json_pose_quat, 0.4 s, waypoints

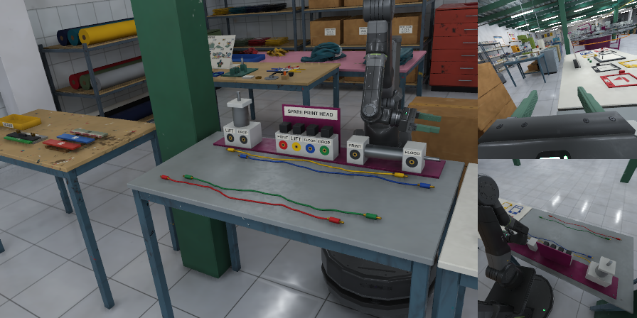R 305 183 151, 12 98 -13, 98 -13 -11, 80. Base. Camera 1804 4 684, -86 -33 -40, -32 94 -11
{"arm": {"position": [0.305, 0.183, 0.151], "rotation": [0.464, -0.591, -0.466, -0.467], "gripper": 0.080}, "base": [0.000, 0.000, 0.000]}

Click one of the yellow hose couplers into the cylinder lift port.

{"arm": {"position": [0.314, 0.180, 0.166], "rotation": [0.400, -0.633, -0.537, -0.388], "gripper": 0.032}}
